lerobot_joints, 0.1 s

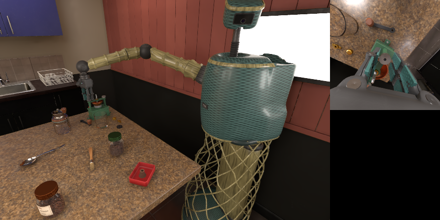R joints 116 49 50 69 113 79 -26, 880 -532 171, 1 0 -100, 61 -79 1, 34. Torso joints 806. Base. Camera 730 838 637, -29 -86 -41, -95 32 0
{"j1.pos": 116.1, "j2.pos": 48.6, "j3.pos": 50.2, "j4.pos": 68.6, "j5.pos": 113.1, "j6.pos": 78.5, "j7.pos": -25.9, "grip.pos": 30, "t1.pos": 806.5, "forward.pos": 0.0, "left.pos": 0.0, "turn_left.pos": 0.0}

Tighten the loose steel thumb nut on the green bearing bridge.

{"j1.pos": 115.3, "j2.pos": 49.3, "j3.pos": 52.2, "j4.pos": 68.8, "j5.pos": 111.9, "j6.pos": 79.3, "j7.pos": -46.5, "grip.pos": 0, "t1.pos": 806.5, "forward.pos": 0.0, "left.pos": 0.0, "turn_left.pos": 0.0}
